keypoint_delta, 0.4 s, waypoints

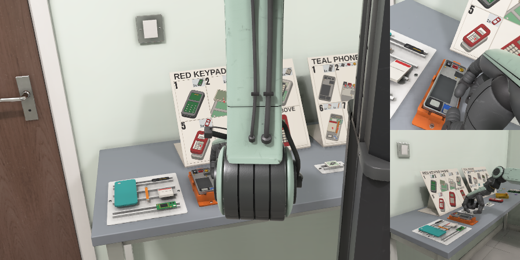R 22 509 907, -26 97 -4, -14 1 99, 10, tips 23 36 128, 24 77 130, 8 52 89, -13 49 80. Base. Camera 1350, -2 37 93, 100 6 0

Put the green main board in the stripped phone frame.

R513495502498499505500499496t500500500i500500500m500500500r500500500 B500500500
